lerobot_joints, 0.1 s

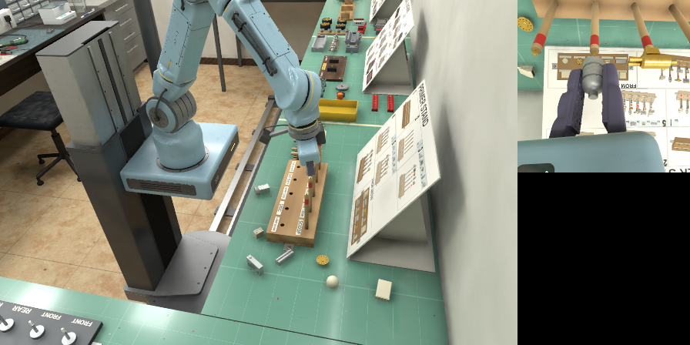R joints 15 22 -14 112 3 49 -66, 489 -187 176, 13 3 -99, -25 97 0, 18. Torso joints 484. Base. Camera 587 -936 743, -23 76 -61, 97 23 -7
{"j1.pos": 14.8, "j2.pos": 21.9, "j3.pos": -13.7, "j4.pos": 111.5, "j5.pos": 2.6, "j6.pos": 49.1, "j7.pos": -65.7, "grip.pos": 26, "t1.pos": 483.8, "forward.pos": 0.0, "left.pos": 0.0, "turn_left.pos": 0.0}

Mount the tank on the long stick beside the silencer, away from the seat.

{"j1.pos": 15.1, "j2.pos": 22.7, "j3.pos": -13.3, "j4.pos": 112.3, "j5.pos": 3.7, "j6.pos": 47.2, "j7.pos": -65.7, "grip.pos": 0, "t1.pos": 483.8, "forward.pos": 0.0, "left.pos": 0.2, "turn_left.pos": 0.0}
